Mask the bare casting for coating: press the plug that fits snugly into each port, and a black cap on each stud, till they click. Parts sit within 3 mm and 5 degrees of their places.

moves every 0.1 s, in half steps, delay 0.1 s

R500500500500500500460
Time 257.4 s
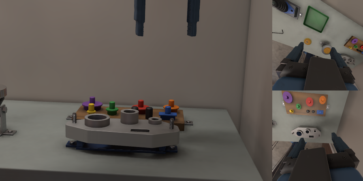C513 R514521458500600500599500517094e465487400 L393508485500600500599500517094e364472413

R498504504500500500460
R495512513500500500460
R492526524
R487540536
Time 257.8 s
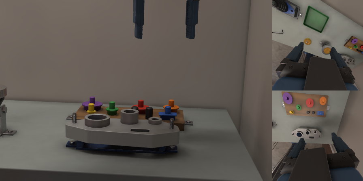C513 R513524461500600500599500517082e465487401 L393509485500600500599500517094e364472413

R485552549500500500460
R482560557500500500460
R482564560501500501471
R480566559
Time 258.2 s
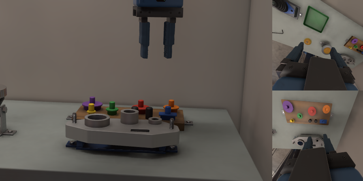C513 R509537473499600499599501517025e466485406 L393509485500600500599500517094e364472413

R480566559501500499500
R482566557
R484560550
R487550542
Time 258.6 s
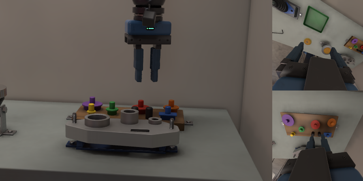C513 R505552485500600499599500517025e468482416 L393509485500600500599500517094e364472413

R490536528
R497522514
R500510506
hold
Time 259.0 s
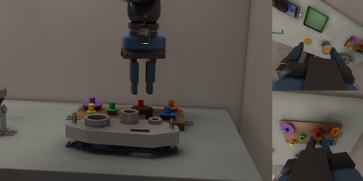C513 R504558489500600500599500517025e469479420 L393509485500600500599500517094e364472413

R499500499
hold
hold
R500508500
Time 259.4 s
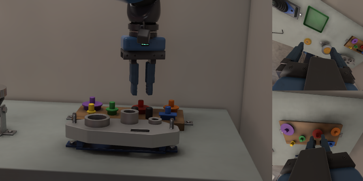C513 R504558489500600500599500517025e469479420 L393509485500600500599500517094e364472413

R499522501
R499530501
R500530500500500500475
R500520500
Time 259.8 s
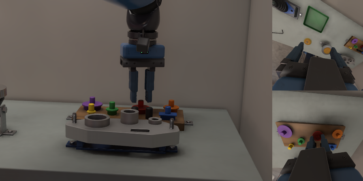C513 R503564489500600500599500517025e470478422 L393509485500600500599500517094e364472413

R500510500
hold
hold
hold
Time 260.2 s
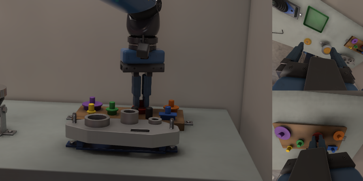C513 R503565489500600500599500517011e470477423 L393509485500600500599500517094e364472413

R500488500
R499474499
R496458490
R490446477
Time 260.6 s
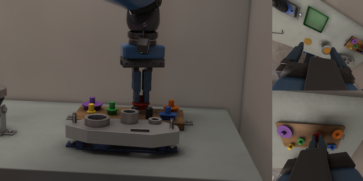C513 R503560489500600500599500517011e469479420 L393509485500600500599500517094e364472413

R478450455
R468462432
R463476420
R460484417
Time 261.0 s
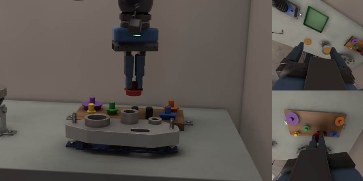C513 R497551476500600500599500517011e461487404 L393509485500600500599500517094e364471414

R459490416
R460494415
R461498416
R461502419
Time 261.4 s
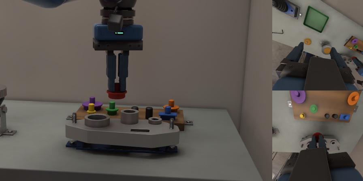C513 R488549457500600500599500517011e452491386 L393509485500600500599500517094e364471414

R466504430
R474506445
R483510464
R491510481
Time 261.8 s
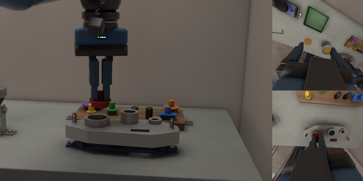C513 R482551444500600500599500517011e446491374 L393508484500600500599500517094e364471413

R497506494
hold
hold
hold
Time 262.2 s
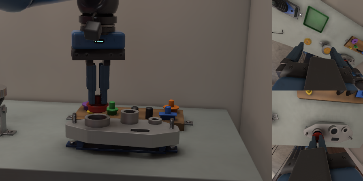C513 R482552444500600500599500517011e445491373 L393509485500600500599500517094e364472413

R499506499
R500512500
R500514500
R500514500
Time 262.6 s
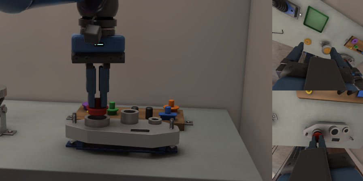C513 R482554444500600500599500517011e445491373 L393509485500600500599500517094e364472413

R500516500
R500518500
R500520500
R500518500
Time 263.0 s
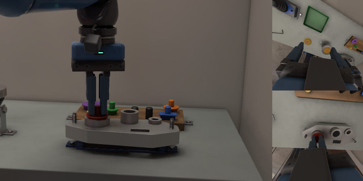C513 R482557444500600500599500517011e445491373 L393508485500600500599500517094e364471413

R500520500
R500524500
hold
hold
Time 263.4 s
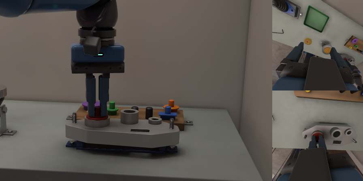C513 R482558444500600500599500517011e445491373 L393508484500600500599500517094e364471413

R500512500
R499502499
R499498499
R499494499
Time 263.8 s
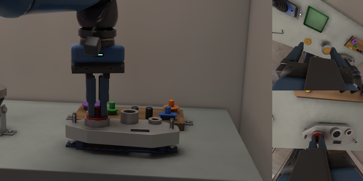C513 R482558444500600500599500517011e445491373 L393509485500600500599500517094e364472414

hold
hold
R500496500500500500514
hold
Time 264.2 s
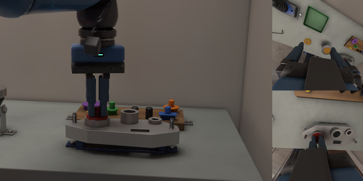C513 R482558444500600500599500517011e445491373 L393508485500600500599500517094e364472414

R500498500
hold
R499498499
R500492500
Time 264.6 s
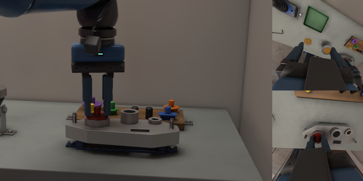C513 R482557444500600500599500517025e445491373 L393509485500600500599500517094e364471413

R500480503
R501468513
R507474543
R511486574
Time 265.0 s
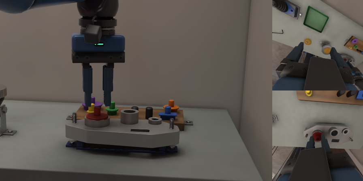C513 R482552448500600500599500517025e447491376 L393508484500600500599500517094e364472413

R513498591
R513506597
R513512597
R513516591
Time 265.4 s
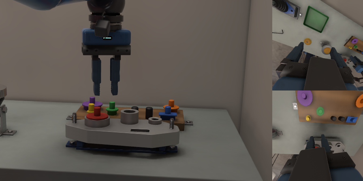C513 R485553469500600499599500517025e455489395 L393509485500600500599500517094e364472413

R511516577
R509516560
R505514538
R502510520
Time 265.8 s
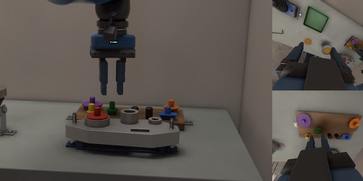C513 R487557483500600499599500517025e460485409 L393509485500600500599500517094e364472413

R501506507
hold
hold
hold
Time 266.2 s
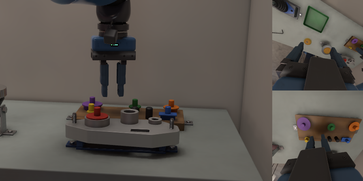C513 R487558484500600500599500517025e460485410 L393509485500600500599500517094e364472413

R508496503
R519494509
R533494519
R544494525
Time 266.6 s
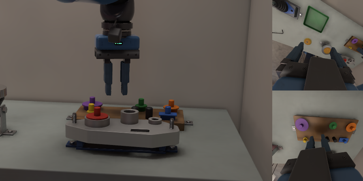C513 R491557486500600500599500517025e462484413 L393509485500600500599500517094e364472413

R544494525
R539500522
R526506514
R513506505
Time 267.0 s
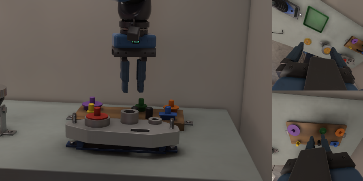C513 R500557491500600500599500517025e467479420 L393509485500600500599500517094e364472413

R504504502
hold
hold
R501498501
R507498505
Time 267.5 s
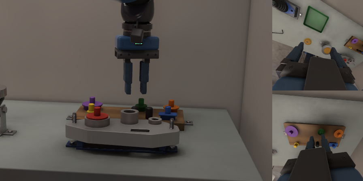C513 R500558491500600500599500517025e468479421 L393509485500600500599500517094e364472413

R515496508
R519496509
R514500506
R507502502
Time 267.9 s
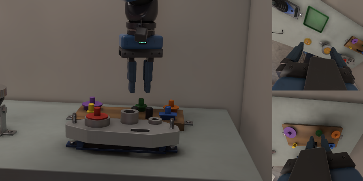C513 R503557493500600500599500517025e470477424 L393509485500600500599500517094e364472413

R503502500
hold
hold
hold
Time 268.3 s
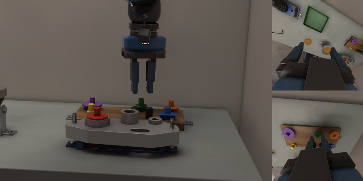C513 R504558493500600500599500517025e470477424 L393509485500600500599500517094e364472413

R499514499
R499528499
R499530501
R500526503500500500475
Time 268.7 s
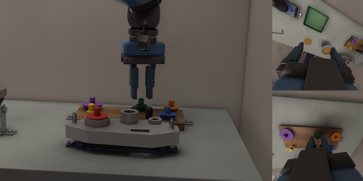C513 R504563493500600500599500517025e471475426 L393509485500600500599500517094e364472413

R500516500
R500506500
R500500500
hold
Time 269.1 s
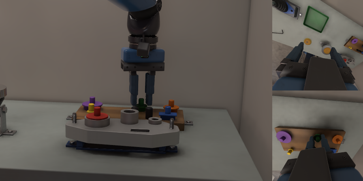C513 R504565493500600500599500517015e472474428 L393509485500600500599500517094e364472413

hold
hold
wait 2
R500488497
R499474490
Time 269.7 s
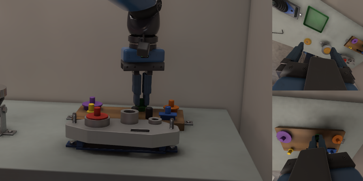C513 R504564493500600500599500517011e471475427 L393509485500600500599500517094e364472413

R496460474
R493452457
R489454434
R487460417
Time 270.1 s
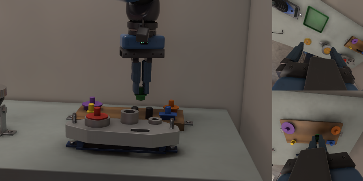C513 R502554484500600500599500517011e466483414 L393509485500600500599500517094e364471414

R487468409
R486476404
R485484403
R485490406
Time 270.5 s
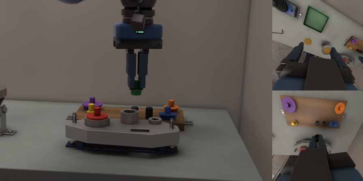C513 R499548463500600500599500517011e458489395 L393509485500600500599500517094e364471414

R488498419
R490502436
R493506460
R497508479
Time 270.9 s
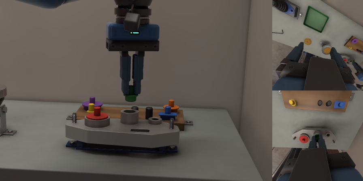C513 R497549449500600500599500517011e451491384 L393508485500600500599500517094e364471413

R499506490
R500502497
hold
hold
R500508500
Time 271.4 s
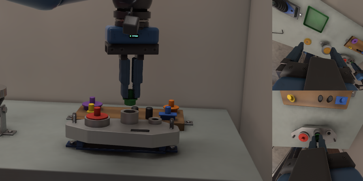C513 R497549448500600500599500517011e451491383 L393509485500600500599500517094e364472413

R500514500
R500514500
R500514500
R500516500
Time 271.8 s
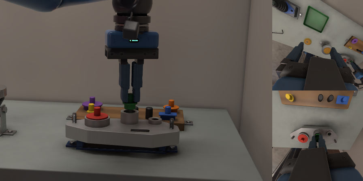C513 R497552448500600500599500517011e451491383 L393509485500600500599500517094e364472413

R499518499
R500522500
R501522501
R500520500
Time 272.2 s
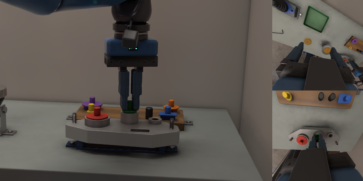C513 R497555448500600500599500517011e451491383 L393508484500600500599500517094e364471413

R500522500 L501500501
R500524500
hold
hold
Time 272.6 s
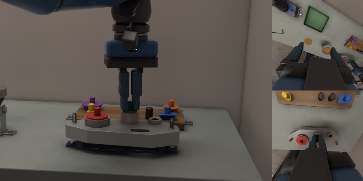C513 R497556448500600500599499517011e451491383 L392508484500600500599500517094e364472413

hold
R500512500
R499502499
R499498499
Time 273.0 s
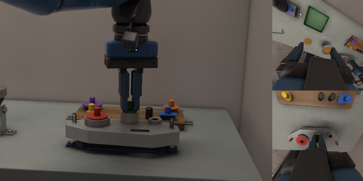C513 R497556448500600500599500517011e451491383 L393508484500600500599500517094e364472413

R499494499
hold
hold
R500494500500500500513
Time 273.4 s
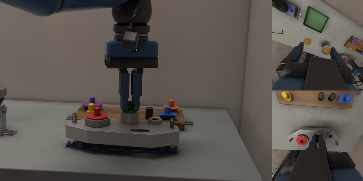C513 R497556448500600500599500517011e451491383 L393508485500600500599500517094e364472414

R500496500
hold
R499498499
R499498499
